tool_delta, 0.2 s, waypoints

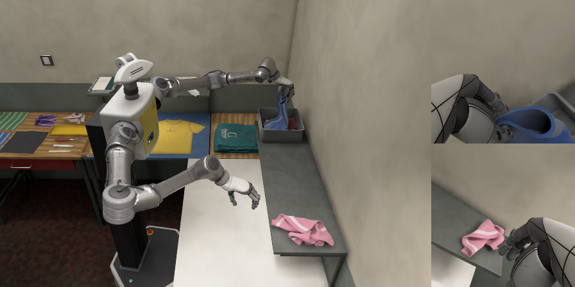R 116 989 913, 17 98 -3, 97 -18 -15, 59, tips 12 13 134, 24 88 136, 6 89 135, -11 89 131. L 398 939 1648, 7 100 0, -100 7 1, 2, tips 18 -44 132, 26 -62 135, 6 -62 135, -11 -56 132. Base. Camera 1485, 0 61 80, 100 0 0

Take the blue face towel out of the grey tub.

R500500500500500500501t499500500i500500500m500500500r500500500 L500503485502500500498t503474488i497517493m500510495r500500499 B500500500
